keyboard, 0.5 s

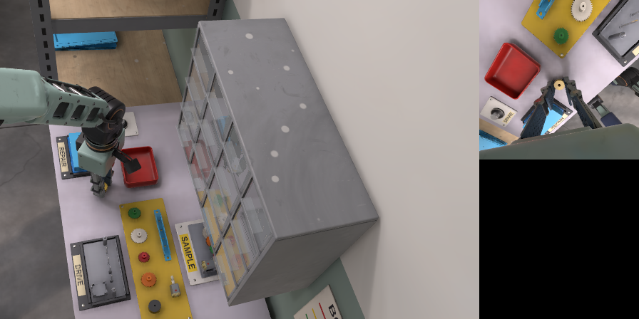R -89 1031 578, 1 100 0, -31 0 -95, 24. Base. Camera 1059, 19 81 55, 97 -22 0

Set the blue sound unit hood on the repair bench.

> r3 z11
